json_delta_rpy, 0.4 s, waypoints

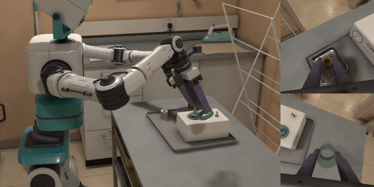R 566 -321 217, 44 -7 -89, 20 -96 18, 51. L 644 83 71, 53 -15 -83, -26 -97 0, 30. Base. Camera 166 -1543 758, 13 92 -36, 99 -14 0

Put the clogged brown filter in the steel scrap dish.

{"right": {"position": {"x": -0.3, "y": 0.3, "z": 0.2}, "grip": 0.34}, "left": {"position": {"x": -0.1, "y": -1.0, "z": -5.0}, "grip": 0.20}}
